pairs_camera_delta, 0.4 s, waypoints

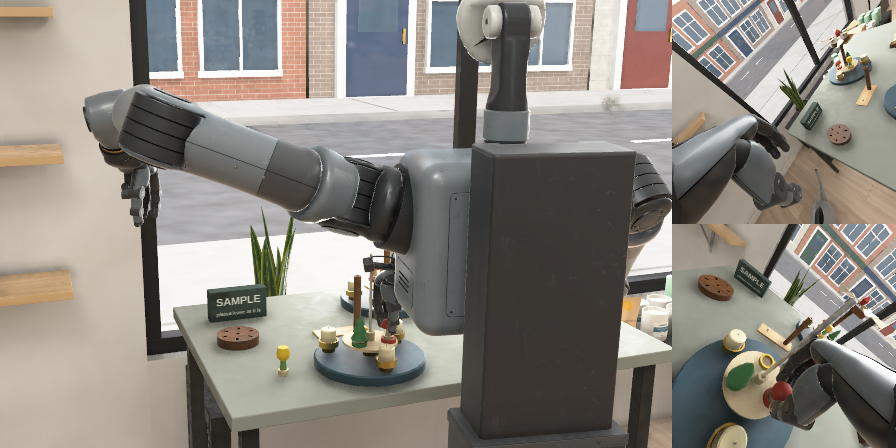R 101 191 1652, 1 97 24, -25 -23 94, 24, tips 17 24 123, 25 65 124, 6 65 124, -14 43 56. L -351 -19 1559, 0 97 25, -10 24 -97, 48, tips 17 -15 124, 26 -79 125, 6 -79 125, -13 -40 67. Base. Camera 670, 1 -97 -24

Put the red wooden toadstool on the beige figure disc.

R: position x=+0 y=+0 z=+0 grip=+1 thumb thumb_x=+0 thumb_y=-1 thumb_z=+0 index index_x=+0 index_y=+1 index_z=+0 middle middle_x=+0 middle_y=+1 middle_z=+0 ring ring_x=+0 ring_y=-1 ring_z=+0 | L: position x=+0 y=+0 z=+0 grip=+1 thumb thumb_x=-1 thumb_y=+1 thumb_z=+0 index index_x=+0 index_y=+0 index_z=+0 middle middle_x=+0 middle_y=+0 middle_z=+0 ring ring_x=+0 ring_y=+0 ring_z=-1 | base forward=+0 left=+0 turn_left=+0.0
